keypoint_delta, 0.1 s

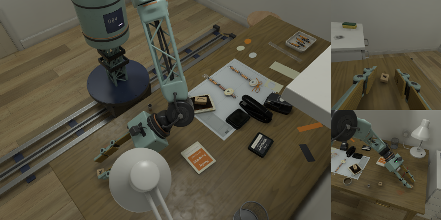R -224 773 343, -78 54 -30, -37 -1 93, 56. Camera 833, -1 80 60, 100 1 0

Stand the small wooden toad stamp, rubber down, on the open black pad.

R492515498502499498501500498
